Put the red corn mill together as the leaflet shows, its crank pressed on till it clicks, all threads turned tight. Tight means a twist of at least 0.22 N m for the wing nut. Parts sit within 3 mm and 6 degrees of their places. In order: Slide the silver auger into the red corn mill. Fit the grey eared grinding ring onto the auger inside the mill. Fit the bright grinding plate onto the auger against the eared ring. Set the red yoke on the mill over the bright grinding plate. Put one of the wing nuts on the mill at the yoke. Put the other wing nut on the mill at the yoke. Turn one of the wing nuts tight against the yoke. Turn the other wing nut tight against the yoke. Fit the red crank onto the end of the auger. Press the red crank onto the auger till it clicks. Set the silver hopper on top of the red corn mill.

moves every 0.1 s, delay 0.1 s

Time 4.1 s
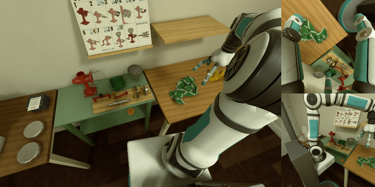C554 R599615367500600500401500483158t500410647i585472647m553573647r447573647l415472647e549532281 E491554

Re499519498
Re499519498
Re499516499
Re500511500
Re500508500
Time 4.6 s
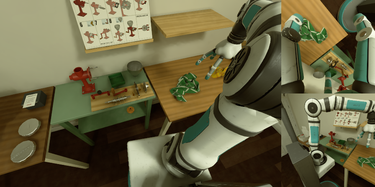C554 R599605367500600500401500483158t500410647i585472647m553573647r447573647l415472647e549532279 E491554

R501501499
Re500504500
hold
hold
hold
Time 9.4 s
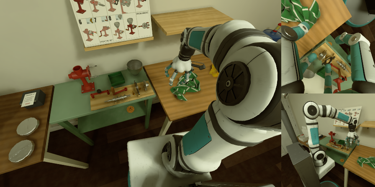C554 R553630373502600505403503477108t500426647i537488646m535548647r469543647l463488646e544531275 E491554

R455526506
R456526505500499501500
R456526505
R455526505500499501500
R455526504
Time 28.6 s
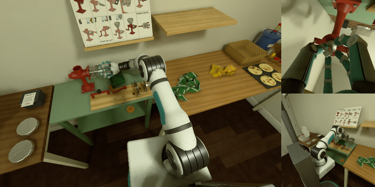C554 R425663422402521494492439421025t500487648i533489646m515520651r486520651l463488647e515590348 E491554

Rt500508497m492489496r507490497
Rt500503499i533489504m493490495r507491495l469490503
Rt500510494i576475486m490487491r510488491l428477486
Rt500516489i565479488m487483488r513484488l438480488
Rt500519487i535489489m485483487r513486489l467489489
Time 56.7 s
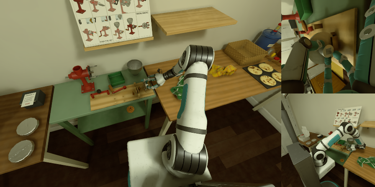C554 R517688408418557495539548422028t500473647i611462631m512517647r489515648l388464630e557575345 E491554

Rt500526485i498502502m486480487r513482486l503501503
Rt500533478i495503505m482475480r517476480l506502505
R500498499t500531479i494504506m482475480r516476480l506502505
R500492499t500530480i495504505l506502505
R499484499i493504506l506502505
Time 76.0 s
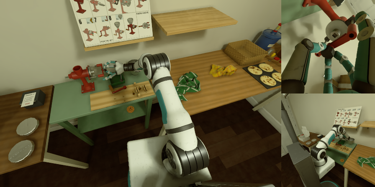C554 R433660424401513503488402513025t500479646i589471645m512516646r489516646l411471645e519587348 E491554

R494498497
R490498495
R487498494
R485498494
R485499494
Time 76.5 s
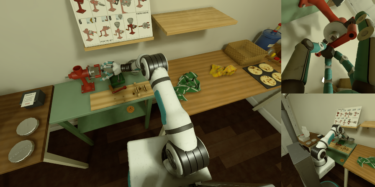C554 R428660423401513503488402513025t500479646i589471645m512516646r489516646l411471645e517587347 E491554

R486498494
R488498495
R491498496
R495499497
hold
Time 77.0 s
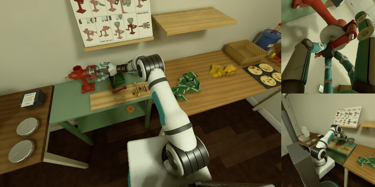C554 R421660420401513503488402513025t500479646i589471645m512516646r489516646l411471645e513587346 E491554

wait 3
Rt500516491m492487492r507486491
Rt500501500m500499500r500499500
Rt500499500m500501500r500501500
Rm501501500r500501500
Rt500500499
Rm501501500r500501500
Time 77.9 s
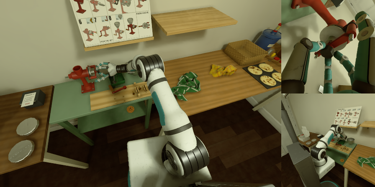C554 R420661420401513503488402513029t500476647i589471645m513518646r487517647l411471645e513587346 E491554

Rt500498499m502503500r498503500
hold
hold
hold
R504498499
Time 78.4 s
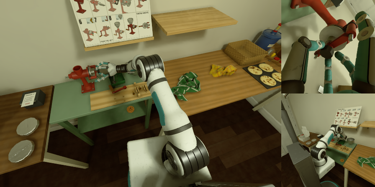C554 R420660420401513503488402513035t500474646i589471645m515520646r486520646l411471645e513587346 E491554

R507498499
R511498499
R514497499
R514497499i508497496r499501500l492498496
R513497499t500500501i515495491m500501500l487496492
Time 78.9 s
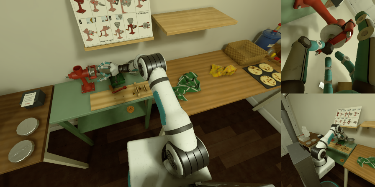C554 R425660420401513503488402513035t500474646i590471645m515520646r485520647l411471645e515586346 E491554

R510497498i516495490l487496492
Ri514496490m501501500r499501500l487496491
Ri510497492l490497492
Rt500499500i507498494l491497493
Rl494498495
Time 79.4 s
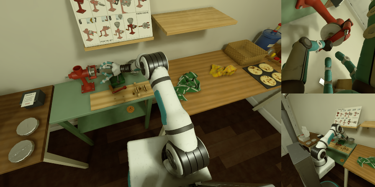C554 R428659420401513503488402513037t500474647i609465632m516521646r484522647l393465634e516584346 E491554

R503500498500502499500t500504500i503499498m498498500r502497500l496498496
R506502495500504497500t500508500m496495500r504494500
R510503492500507495500t500511500m494492500r506492500
R513505489500510493500t500505500m496495500r503496500
R514507487499512491500t500504500m497496500r503496500l499500500
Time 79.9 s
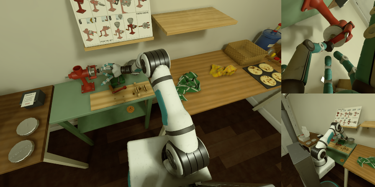C554 R431661418402518511483402514023t500482647i613464629m512516647r488516647l388463629e517579343 E491554

R515508487497513490500t500503499m499499499r502498499
R516508487497514489500t500510495i498501502m496494496r505493496l502501502
R516508487497515489500t500501500i500499500m499498500r501498500l501501501
R515507487496515489500t500504498i499500501m498497499r503496498l501501501
R515507487496515489500t500507496i497501503m496494497r505494496l505502505
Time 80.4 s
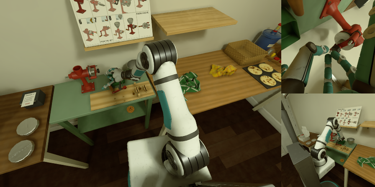C554 R439667412414538534470408525011t500488645i612463630m509512645r492511645l388464630e518564334 E491554

R516507489497514488500t500497501i500500499m500501501r499501501l499500499
R515507489497513488500m501502502
R515507490497513487500
R516507490496513487500t500497502i504499496l496498496
R517507490495512487500i504499496l496498496
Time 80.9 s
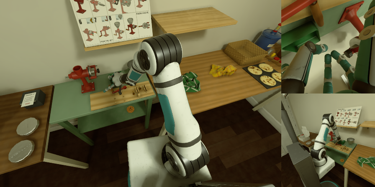C554 R448672407436558551458418540014t500485646i609464633m509512646r491512646l390465632e516554323 E491554

R518507491494511486500
R518507491492510486500l499500499
R519507492490509487500l499500499
R515505493491507490500
R509503495494504494500
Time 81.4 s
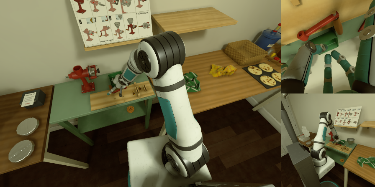C554 R458677403463578551450437559014t500484647i609465632m509512646r491512646l389464631e516550316 E491554

R506501498497502497500
R506499500499502497500
R506499501499502497500
R505499500498502497500
R504500498497501498500
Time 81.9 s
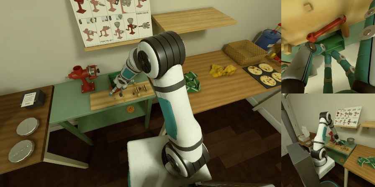C554 R461678402471583548448444565014t500484647i609465632m509512646r491512646l389464631e515549315 E491554

R504501497497501498500
R504501498497501498500
R505500498498501497500
R510501497495503494500
R515503496491506491500
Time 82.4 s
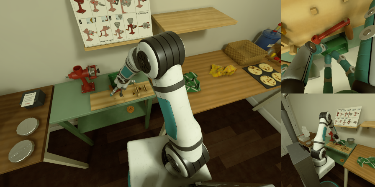C554 R464679401477587544447451569014t500484647i609465632m509512646r491512646l389464631e515549315 E491554

R518505496488506489500
R519505497486505489500
R519505497484504491500
R518504497483504493500
R516504498483504495500
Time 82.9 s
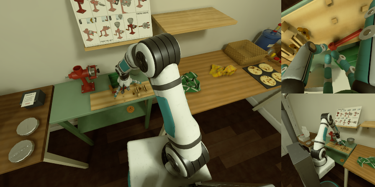C554 R474683399498598521448481583014t500484647i609465632m509512646r491512646l389464631e514552319 E491554

R515504498483504496500
R515504498483504496500
R514504499482504496500
R513504499483504497500
R511504499485503497500
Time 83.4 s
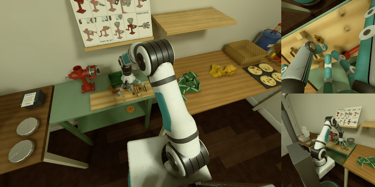C554 R481686397506599488454513588014t500484647i609465632m509512646r491512646l389464631e514562329 E491554

R509503499487502497500
R508503499488502497500
R507502500491501497500
R506501500493501498500
R504500499495500499500
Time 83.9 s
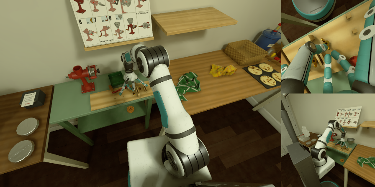C554 R486687396511594467459535584014t500484647i609465632m509512646r491512646l389464631e514573338 E491554

hold
R501500499500500500500
hold
R501499499
hold
R501500499
R501505499
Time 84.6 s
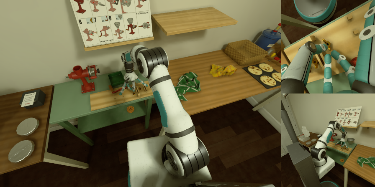C554 R486688396511592463459538583014t500484647i609465632m509512646r491512646l389464631e514575340 E491554

R501510498
R501512498
R501511498501500500500
R501508498
R501505499
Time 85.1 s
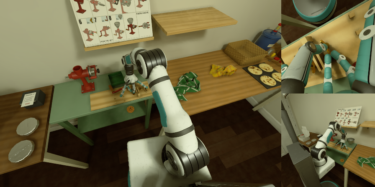C554 R486693396511593464459537583014t500484647i609465632m509512646r491512646l389464631e513577341 E491554

R501502499
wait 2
Rt500501500
Rt500505500m498497500r503497500
Rt500505500
Rt500505500m497496500r503496500
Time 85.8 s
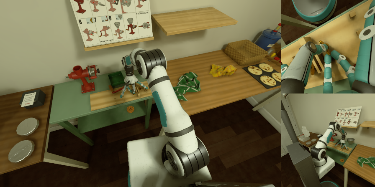C554 R486695396511593464459537583013t500486647i609465632m509512646r491512647l389464631e513578341 E491554

Rt500502500m498498500r501499500
Rt500504497i503499497m498497498r502497498l499500499
Rt500508494i500500499m496494495r505494495l502500501
Rt500512493i497501503m494492494r506492494l505501504
Rt500511494i495502504l506502505
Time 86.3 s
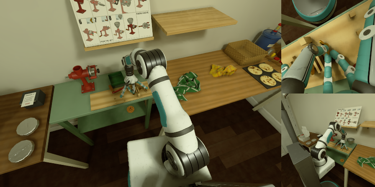C554 R486695396511593464459537583007t500489646i609465633m507510647r493509647l390464632e513578341 E491554

Ri495502504l505502504
Ri495501504l503501502
R501492501500501500500i494502504l502501501
R500482503500502500500
R500481503500505501500i498501501
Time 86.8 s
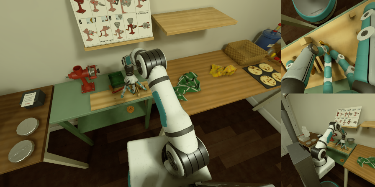C554 R486693396511593464460537584006t500490646i602467639m507509646r493509646l402468641e513578341 E491554

R501488502499510503500
R501493502498515504500
R501494502498517504500
R500495502497517505500
R500496502497518505500m493494495r506494495l496499497
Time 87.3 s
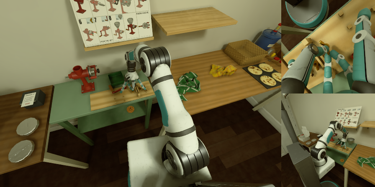C554 R485687398499592461476538590006t500490646i595469643m507509646r493509646l404469643e517575341 E491554

R500497501497518504500
R500496501496517504500
R499496502496517504500
R498496502495518504500
R498496502495517503500
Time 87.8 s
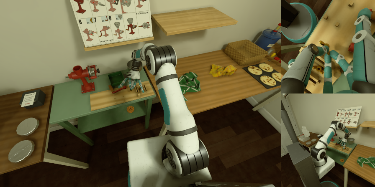C554 R484686399478588459504543590006t500490646i595469643m507510646r493509646l405470643e522575342 E491554

R498497502495517503500
R498496502494517503500
R497496502493517503500
R497496502493517503500
R496496502493517503500
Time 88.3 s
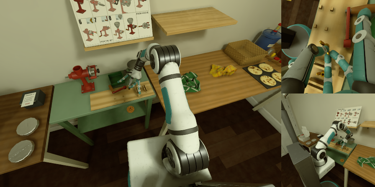C554 R481684401460582459530554579006t500490646i595469643m507510646r493509646l405470643e526575344 E491554

R495495503493516503500
R495496504492516503500
R495496504491516503500
R495495504491516503500t500509495r508493495
R494494503491515503500
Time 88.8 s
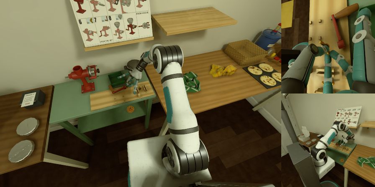C554 R477682403444574463549566557006t500490646i595469643m507510646r493509646l405470643e529576345 E491554

R493495504491515502500
R492495505490515502500
R491494506489515503500
R491494506489515503500
R490494506489514503500
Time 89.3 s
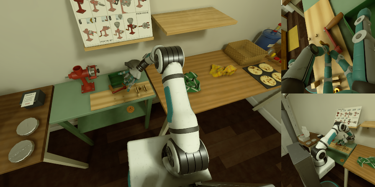C554 R472679406431564468558577527006t500490646i595469643m507510646r493509646l405470643e530577346 E491554

R489493507488513503500
R488493509488513503500
R487492510488513503500
R486492510487513503500
R485492510487513503500
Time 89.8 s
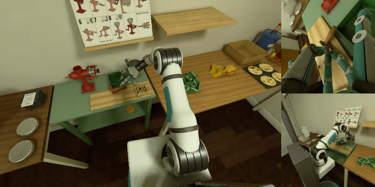C554 R465676411420554474557582494006t500490646i595469643m507510646r493509646l405470643e530580347 E491554

R484491512487513503500
R483491512487512503500
R482491513487511504500
R482491513486511504500
R482491513486511504500
